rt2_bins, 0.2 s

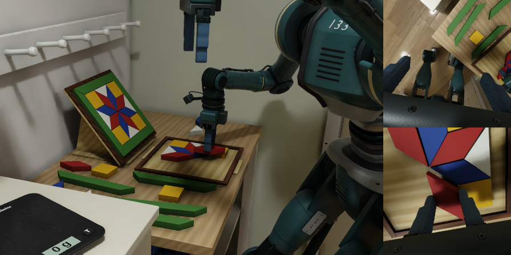R 276 -322 56, 1 -1 -100, -47 -88 0, 37. L 415 38 415, 0 0 -100, 0 -100 0, 110. Base. Camera 597 877 567, -20 -92 -35, -98 20 4

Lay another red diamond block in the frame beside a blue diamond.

0 128 128 126 128 128 128 178 128 128 128 128 128 128 0 128 128 128
